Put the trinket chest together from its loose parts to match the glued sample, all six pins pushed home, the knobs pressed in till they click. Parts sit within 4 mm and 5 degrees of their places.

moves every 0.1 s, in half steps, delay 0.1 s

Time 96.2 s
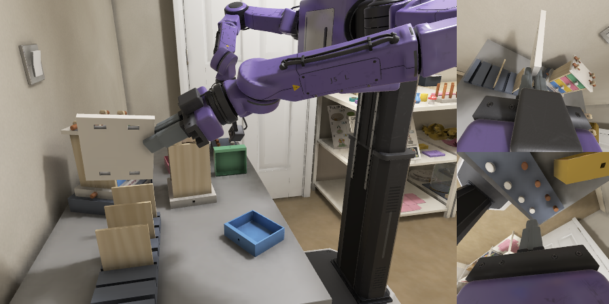C521 R499581530506598516406500535000e508491595 L462545384409541501481457588009e591503362

L495460576549498512500
L497470579547500512500
L499480581547500510500
L502488582549500508500
L504496584549502508500
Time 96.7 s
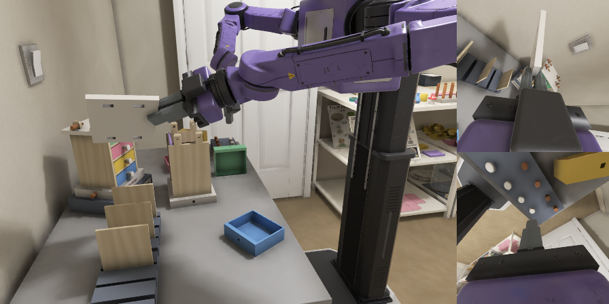C521 R499581529506598516406500535000e508491595 L462539400406532512484429569009e589503362

L508502585549502508500
L514508587549504508500
L517512590549504508500
L523520591549504508500
L531524594549506508500
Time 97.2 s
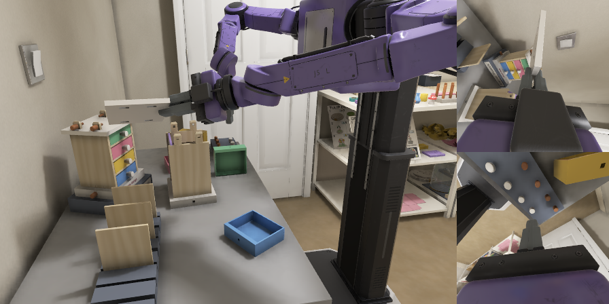C521 R499581529506598516406500535000e508491595 L464541417405521522490409541009e585505362

L541530596549508508500e479532505
L552536600549510510500
L566544602545512510500
L576548600541514509500
L575554586531512507500
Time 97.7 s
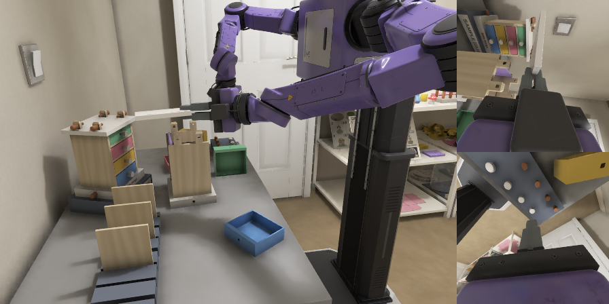C521 R499581529506598516406500535000e509491595 L475548437406506533497401510009e580512363

L564554568523510506500
L544542542
L523528522506504503500
hold
hold
